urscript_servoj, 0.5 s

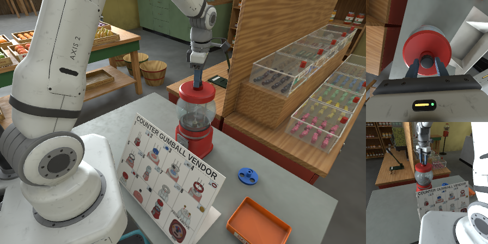R joints -27 27 98 0 55 66, 540 246 366, 0 0 -100, -63 -78 0, 42. Torso joints 599. Base. Camera 191 -361 722, 34 70 -63, 91 -42 2
servoj([-0.4724, 0.4653, 1.7118, 0.0055, 0.9653, 1.1493])
rq_move(158)
set_torso([0.599])
set_base([0.000, 0.000, 0.0000])

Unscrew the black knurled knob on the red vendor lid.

servoj([-0.4727, 0.4615, 1.7172, 0.0028, 0.9595, 2.3475])
